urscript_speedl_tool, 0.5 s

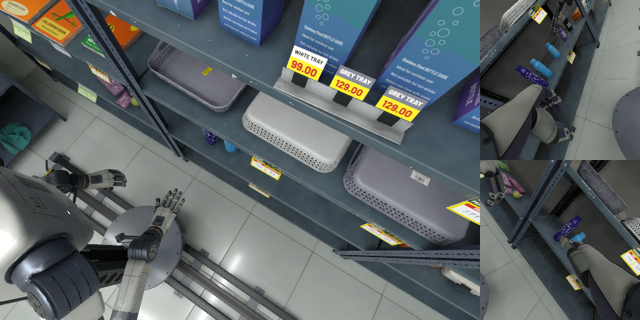R -303 1047 134, 9 99 13, 19 -14 97, 28, tips 56 104 75, 26 141 101, 4 153 102, -17 144 98, -39 120 88. L -556 1094 271, 8 99 9, -96 10 -26, 41, tips 15 -19 124, 21 -75 126, 4 -74 125, -12 -75 122, -27 -77 109. Base. Camera 1767, -2 94 34, 100 2 0

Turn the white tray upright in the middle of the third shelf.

speedl(in_tool([-0.141, 0.161, -0.095, -0.16, -0.07, 0.18]), a=5) # right
rq_move(180) # right
set_thumb([0.002, 0.000, 0.000]) # right
set_index([0.000, 0.000, 0.000]) # right
set_middle([0.000, 0.000, 0.000]) # right
set_ring([0.000, 0.000, 0.000]) # right
set_little([0.000, 0.000, 0.000]) # right
speedl(in_tool([0.000, 0.000, 0.000, 0.00, 0.00, 0.00]), a=5) # left
rq_move(147) # left
set_thumb([0.000, 0.000, 0.000]) # left
set_index([0.000, 0.000, 0.000]) # left
set_middle([0.000, 0.000, 0.000]) # left
set_ring([0.000, 0.000, 0.000]) # left
set_little([0.000, 0.000, 0.000]) # left
set_base([0.000, 0.000, 0.000])
